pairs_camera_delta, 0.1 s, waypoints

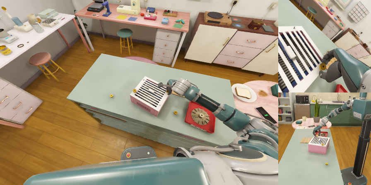R 212 -13 721, 0 52 85, 16 -84 52, 30, tips 14 22 123, 24 67 125, 6 66 125, -10 43 56, -22 42 50. Base. Head -5 58. Camera 738, 0 -53 -85

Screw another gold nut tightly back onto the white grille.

position x=-1 y=+0 z=+0 rotation rx=+0.0 ry=-8.4 rz=-13.3 grip=+1 thumb thumb_x=+0 thumb_y=+1 thumb_z=+1 index index_x=+0 index_y=+1 index_z=+0 middle middle_x=+0 middle_y=+3 middle_z=+0 ring ring_x=+0 ring_y=-1 ring_z=+4 little little_x=+1 little_y=-1 little_z=+3 | base forward=+0 left=+0 turn_left=+0.0 | head pan=+0.1 tilt=-0.2
